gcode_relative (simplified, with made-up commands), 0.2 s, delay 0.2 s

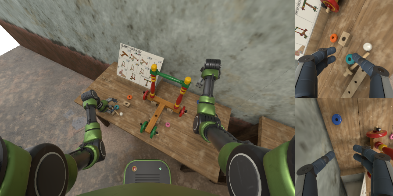R 684 -398 256, 1 4 -100, -82 58 2, 42, tips 0 -30 145, 12 29 147, -12 29 147. L 571 259 119, 50 -48 -72, -81 4 -58, 36, tips 0 27 145, 12 -26 146, -12 -26 146. Base. Head 0 57. Camera 104 0 956, 54 0 -84, 0 -100 0

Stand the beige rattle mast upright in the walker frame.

T1 G91 G1 X0.0 Y0.0 Z0.0 A0.0 B0.0 C0.0 S42.1
T2 G91 G1 X-4.0 Y-2.4 Z-9.9 A5.8 B3.4 C-4.9 S36.8
